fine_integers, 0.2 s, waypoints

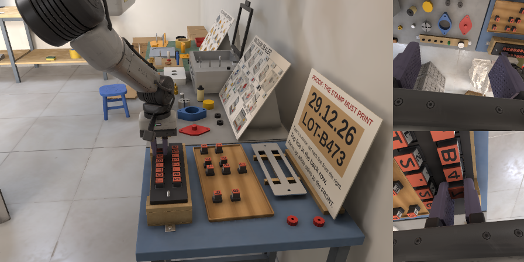R 196 -390 89, 0 0 -100, -100 -6 0, 17. L 444 -63 483, 0 0 -100, 0 -100 0, 94. Base. Camera 274 -1141 546, 3 88 -48, 100 -3 0
19608,-39041,8857,22828,-21574,36,1702,44413,-6267,48294,31415,-3,-7,9400,0,0,0

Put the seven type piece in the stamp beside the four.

19676,-39081,8220,22808,-21574,35,0,44424,-6264,48275,31414,-2,-6,9400,-1,3,2
